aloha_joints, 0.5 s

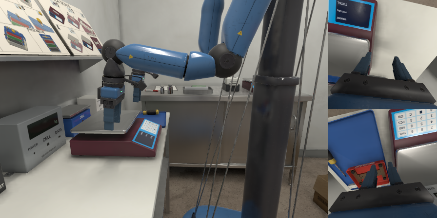R joints 13 -3 108 2 -98 1, 429 -289 156, 12 1 -99, 24 97 4, 32. L joints -15 13 88 2 -95 1, 524 87 157, 10 -6 -99, 25 97 -4, 60. Torso joints 831. Base. Camera 463 740 363, -16 -96 -25, -99 17 -1
[-0.266, 0.233, 1.539, 0.034, -1.657, 0.022, 0.64, 0.231, -0.056, 1.886, 0.039, -1.717, 0.020, 0.34, 0.831, 0.000, 0.000, 0.000]

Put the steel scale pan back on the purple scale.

[-0.265, 0.231, 1.544, 0.033, -1.666, 0.021, 0.64, 0.227, -0.057, 1.890, 0.032, -1.725, 0.022, 0.64, 0.831, 0.000, 0.000, 0.000]
